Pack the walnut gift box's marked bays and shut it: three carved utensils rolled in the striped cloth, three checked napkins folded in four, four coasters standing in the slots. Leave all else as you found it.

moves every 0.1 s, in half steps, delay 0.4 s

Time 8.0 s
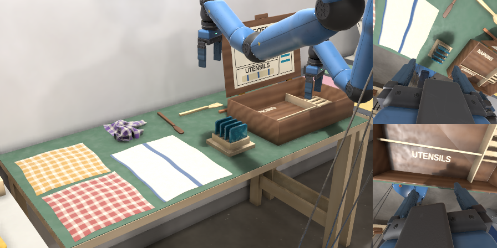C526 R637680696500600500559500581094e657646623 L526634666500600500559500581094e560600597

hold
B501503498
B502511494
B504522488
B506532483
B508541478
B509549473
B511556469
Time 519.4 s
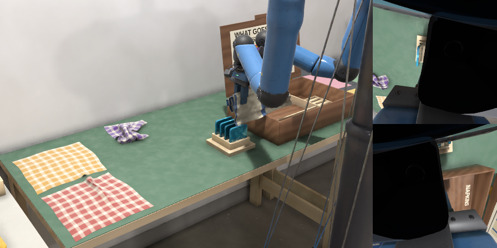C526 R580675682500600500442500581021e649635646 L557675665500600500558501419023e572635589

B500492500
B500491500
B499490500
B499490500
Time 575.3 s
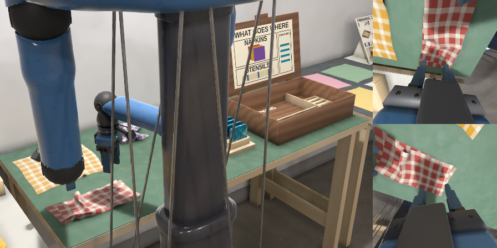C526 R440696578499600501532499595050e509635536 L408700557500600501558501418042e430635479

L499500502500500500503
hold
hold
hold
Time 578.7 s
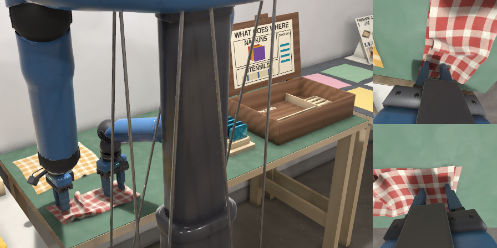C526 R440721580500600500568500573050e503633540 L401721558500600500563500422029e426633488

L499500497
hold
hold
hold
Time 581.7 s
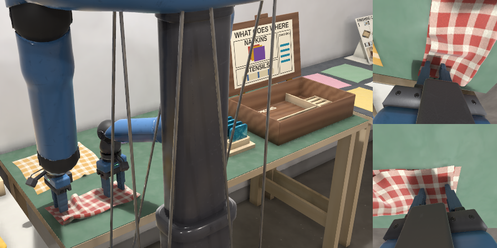C526 R440722580500600500568500573050e503633540 L399722557500600500563500422026e426633488

L500500500
L500500500500500500497
hold
hold
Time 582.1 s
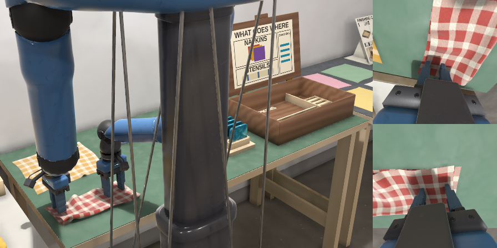C526 R440722580500600500568500573050e503633540 L398722556500600500565500424029e426633487

hold
R500498500 L500494500
R500494500 L501488498
R499486497 L501478498500502500503
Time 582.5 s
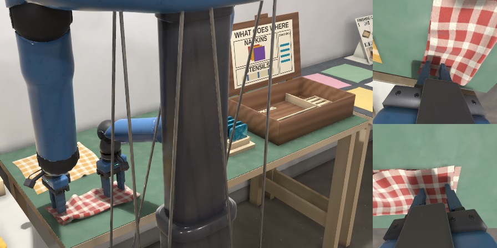C526 R440722580500600500568500573050e503633540 L398722556500600500565500424026e425633487

R497480495500502500500 L499466497
R497476495500504500500 L499458496500504500500
R497474495500504500500 L498454493500504500505
R495478494 L497454489500504500500
R492482491500504500503 L496454486500504500508
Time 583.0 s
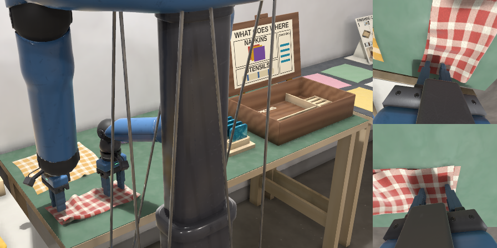C526 R440720580500600500568500573050e503634540 L398719556500600500564500423026e426633486

R487486488500506500500 L493458481
R484490485500506500505 L492458479500502500503
R483494482500506500500 L493458477498504499500
R483496480500508500500 L493458477498504499504
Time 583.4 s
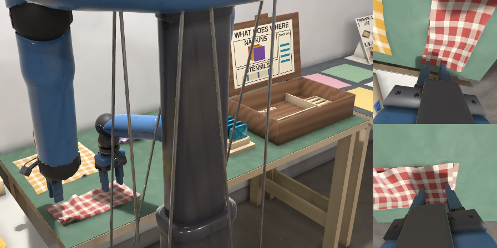C526 R439715579500600500570500572050e504634539 L398709554500600500562500421026e427634482

R481498480500508500500 L493458477
R481496481500506500505 L493460477500502500500
R481496481500506500500 L493462481
R481496481500508500500 L495468484500502500503
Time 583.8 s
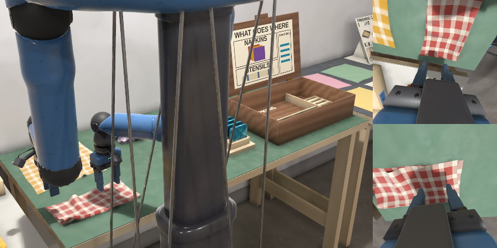C526 R436713576500600500573500568055e504634538 L396700550500600500560500420037e429635477

R481498481498508499500 L495478488
R484502483498506499500 L499486491
R484508483499506502500
R484512485 L500498500
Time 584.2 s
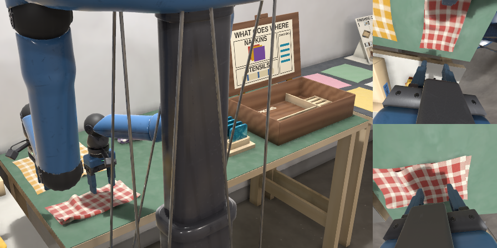C526 R431712572500600501577499564060e501633538 L395691545500600500559500419041e430636473

R487516488500504500500
R491518489500504500500
R494522492
R497524497
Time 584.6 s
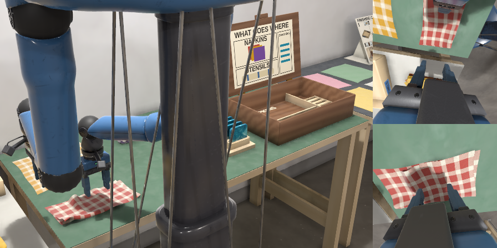C526 R428713568500600500580500560060e499633538 L394687543500600500558500419044e431636472

R498522499
R500520500
R502514501
R500508500
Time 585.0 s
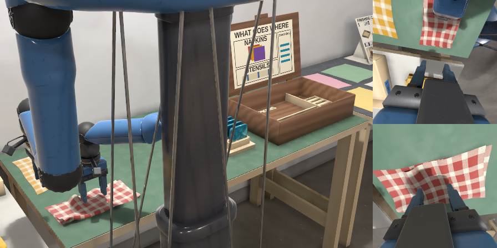C526 R425717565500600500581500558060e496632538 L394687543500600500558500419044e430636472

hold
hold
R502502501500500500497
R502502501500500500504
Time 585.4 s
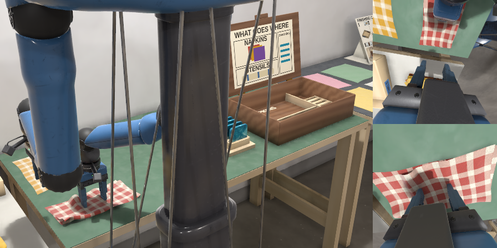C526 R425722565500600500581500558060e494631539 L394687543500600500558500419044e430636472

R504502501
R504502501500500500494
R504502501
R504502501500500500494
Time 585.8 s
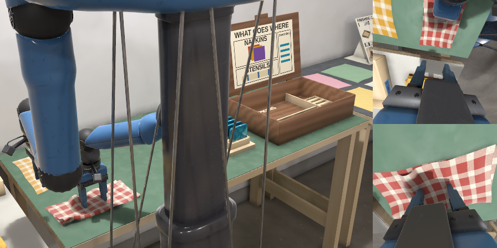C526 R425722565500600500581500558060e494631539 L394687543500600500558500419044e430636472

R504502501
R504502501500500500494
R506502502
R506502502500500500495
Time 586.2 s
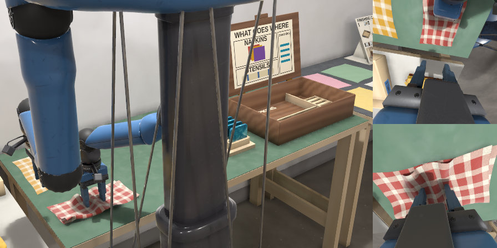C526 R425722566500600500581500558042e494631539 L394687543500600500558500419044e430636472

hold
R504502501499500497495
hold
R504502501500500500495
